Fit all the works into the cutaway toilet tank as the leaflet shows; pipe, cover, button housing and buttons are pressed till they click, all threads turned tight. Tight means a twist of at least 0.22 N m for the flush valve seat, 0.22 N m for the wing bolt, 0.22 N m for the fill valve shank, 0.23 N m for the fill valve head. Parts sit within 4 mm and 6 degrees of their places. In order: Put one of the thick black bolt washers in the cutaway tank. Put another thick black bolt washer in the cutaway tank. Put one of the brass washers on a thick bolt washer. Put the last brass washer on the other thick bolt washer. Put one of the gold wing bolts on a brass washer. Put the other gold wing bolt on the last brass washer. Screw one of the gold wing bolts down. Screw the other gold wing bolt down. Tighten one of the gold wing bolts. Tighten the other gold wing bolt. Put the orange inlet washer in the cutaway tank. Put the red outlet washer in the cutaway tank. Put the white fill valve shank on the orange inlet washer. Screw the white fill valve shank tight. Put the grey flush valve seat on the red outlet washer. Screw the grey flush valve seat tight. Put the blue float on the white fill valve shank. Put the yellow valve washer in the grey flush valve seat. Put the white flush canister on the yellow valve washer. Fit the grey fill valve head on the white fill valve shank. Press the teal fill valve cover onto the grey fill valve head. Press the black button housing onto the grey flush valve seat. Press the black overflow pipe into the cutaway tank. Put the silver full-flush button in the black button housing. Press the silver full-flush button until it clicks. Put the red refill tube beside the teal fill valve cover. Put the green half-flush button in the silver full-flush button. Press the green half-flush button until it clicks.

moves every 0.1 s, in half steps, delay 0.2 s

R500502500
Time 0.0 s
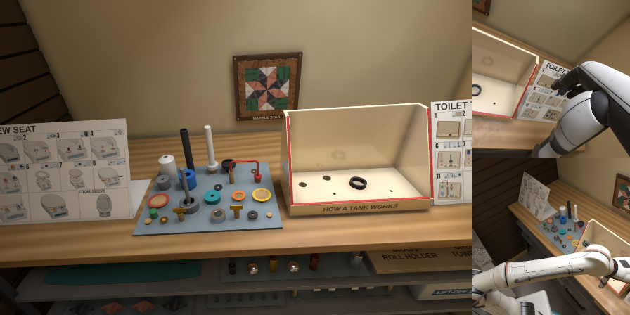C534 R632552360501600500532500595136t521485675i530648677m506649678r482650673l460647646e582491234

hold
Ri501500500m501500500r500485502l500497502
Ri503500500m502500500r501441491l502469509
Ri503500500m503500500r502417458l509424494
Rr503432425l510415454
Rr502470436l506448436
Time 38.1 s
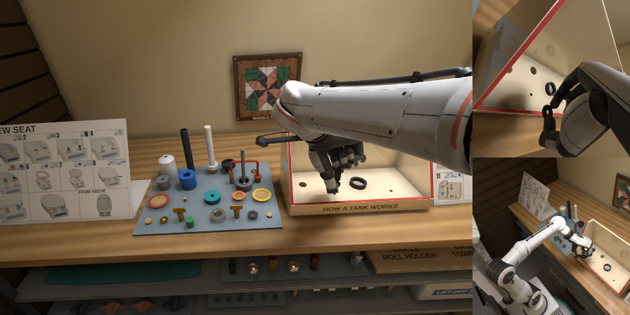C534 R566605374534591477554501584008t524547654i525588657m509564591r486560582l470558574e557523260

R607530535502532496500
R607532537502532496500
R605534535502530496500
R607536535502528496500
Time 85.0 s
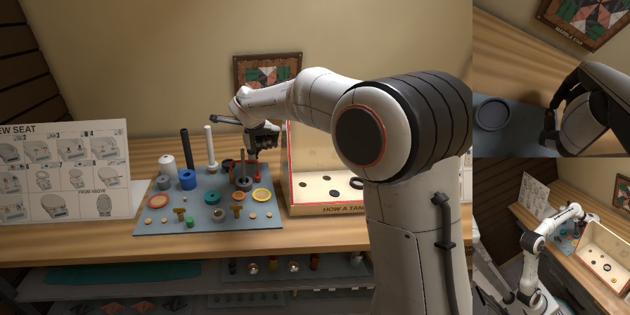C534 R510616432500600501528499596006t525547655i525586656m509563592r486560582l469559574e542529303

R512394479498468500500
R516398471498466500500
R521400464500464502500
R530408455500464502500
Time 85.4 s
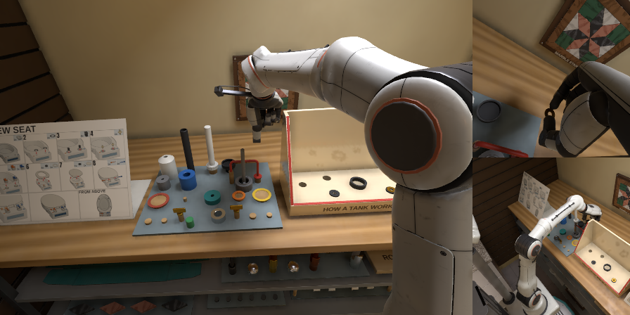C534 R512593429501600501505499600006t525547655i525586656m509563592r486560582l469559574e547526295

R538416449498462502500
R546428444498462500500
R555438441498462500500
R567454438498462500500
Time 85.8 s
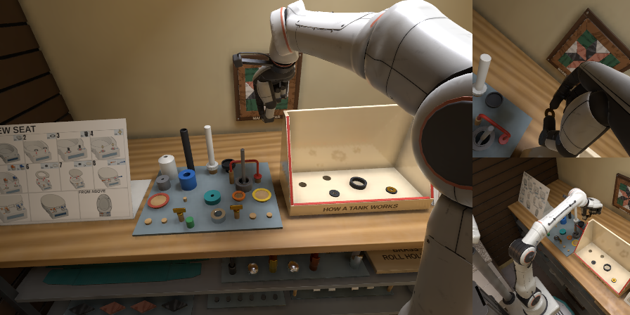C534 R519573419500600502477499597006t525547654i525586656m509563592r486560582l469559574e552523285

R577474439496464502500
R583496439496464500500
R583518441496462500500
R579540441496462500500
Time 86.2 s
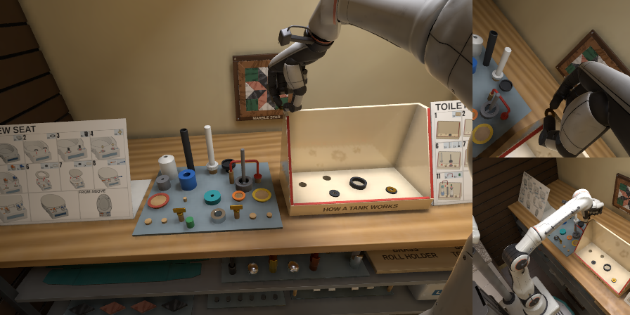C534 R533564406500600502451498587006t525547654i525586656m509563592r486560582l469559574e555522276

R576558448496464500500
R571574456496464500500
R563586465496464498500
R560598473496464498500
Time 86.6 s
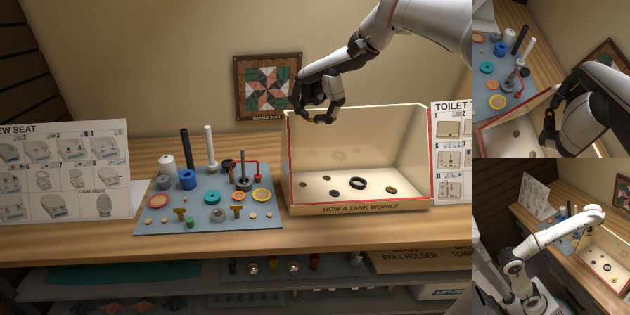C534 R549573394500600503429498570006t525547654i525586656m509563592r486560582l469559574e555522273

R555602481496466498500
R547608488496468498500
R537610491496470498500
R527610492496472498500
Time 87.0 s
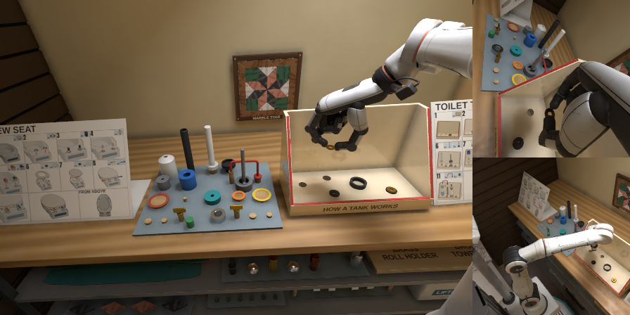C534 R561592389500600502413499549006t525547655i525586656m509563592r486560582l469559574e558523281

R520604494498476498500
R512582497498482498500
R506558498498488500500
R500528498
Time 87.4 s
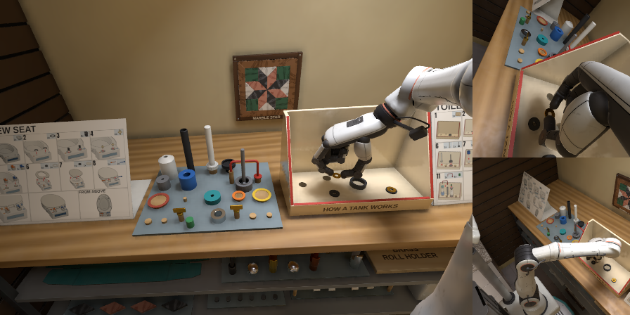C534 R567615388500600501405500531006t525547654i525586656m509563592r486560582l469559574e563525291

R500510498
hold
hold
R500516498
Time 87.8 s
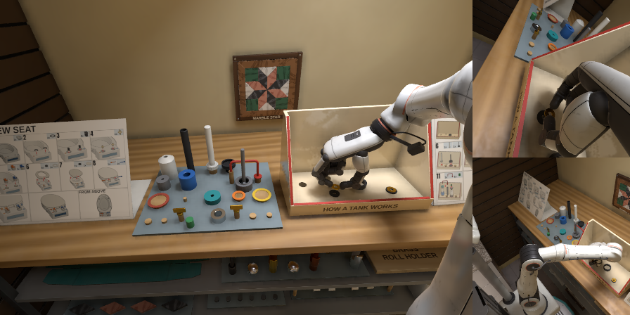C534 R567620387500600500404500527006t525547654i525586656m509563592r486560582l469559574e563525293

R500528498
R500530498
R500520498
hold
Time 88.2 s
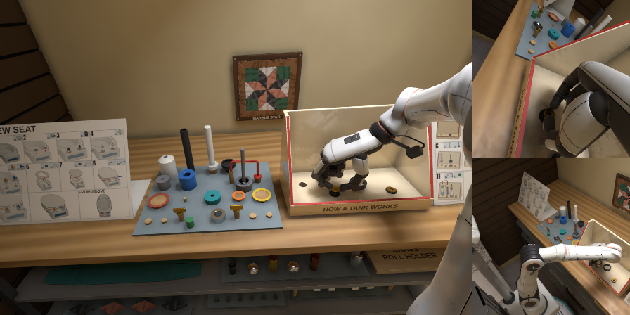C534 R567624387500600500404500527006t525547654i525586656m509563592r486560582l469559574e564526294

R500504500
hold
hold
Ri500498500
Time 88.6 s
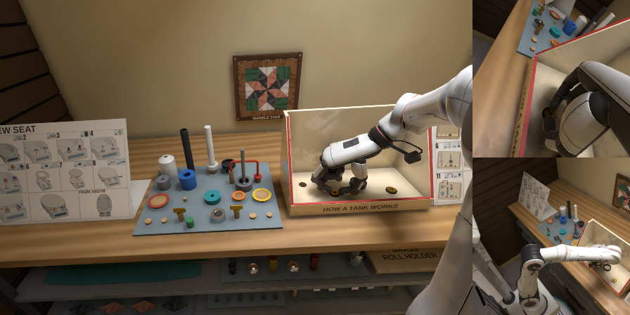C534 R567625387500600500404500527006t525547655i525586656m509563592r486560582l469559574e564526294

Rt500501500i500499500
Rt500499500i500501500
Rt500498500i500502500
Rt500497500i500503500
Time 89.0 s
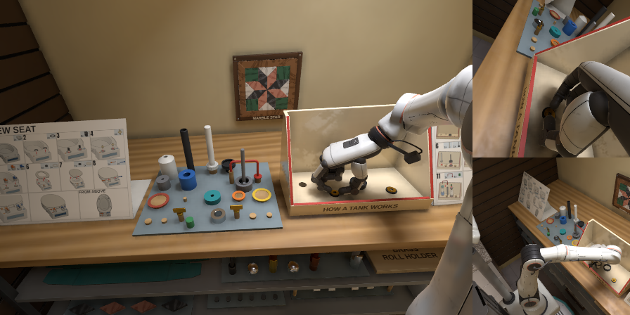C534 R567625387500600500404500527006t525547655i525585656m509563592r486560582l469559574e564526294

Rt500497500i499503500
Rm500500501r500500501l500500501
Rm500499507r500498506l500500504
R500498498i500501500m500499510r500498506l500500505
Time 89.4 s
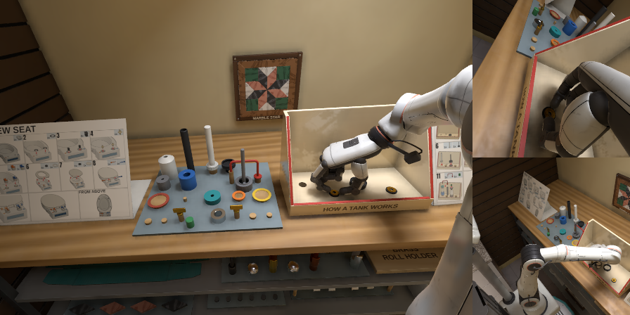C534 R567625387500600500404500527010t525544655i525589656m509563592r486560582l469559574e564526294

R498484498500502500500r500500505l501497507
R494464495500504500500t500504500i501497500m500500507r500499507l501497507
R476448482500514500500t500502500i500499500
R459440469500524500500t500504499i500497499m500500499r500500501l501500499
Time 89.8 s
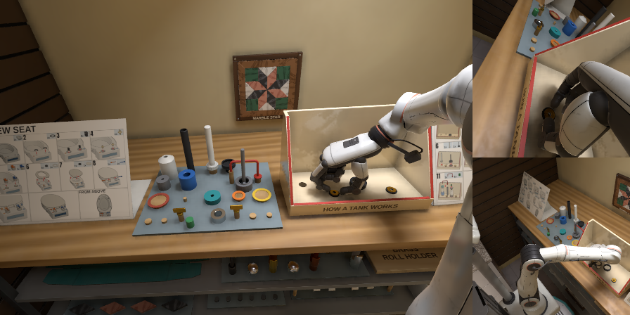C534 R567623387500600500404500528011t525543655i525590656m509562601r486558589l469556581e563525292

R449440462500530500500t500499500i499500500m500500501r500500501l501500500
R443442461500532500500t500501499i500498499m499500500r500500499l501500500
R439452463500534500500t500500501i500499501m500500502r500500502l500500502
R437462467500536500500t500501500i500499500m500500501r500500501l500500501
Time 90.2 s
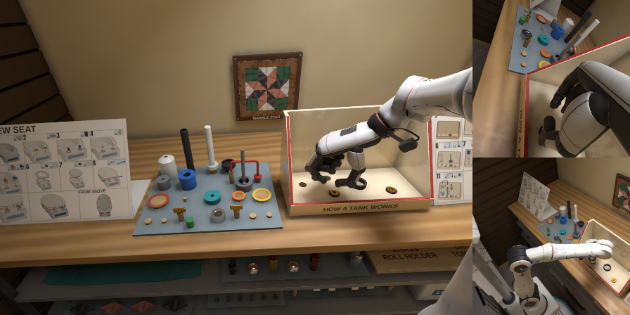C534 R558610381500600500411500546007t525546654i525588656m509562604r486557593l470555583e555522273

R433474471500536502500t500503499i500497499m500500497r500501497l500501498
R428484476500534502500t499500500i500499500m500500501r500501500l501500500
R426492480500534500500t500502499i500498499m500500499r500500499l501500499
R428498484500536500500t500499500i500500501m500500502r500499502l500500501
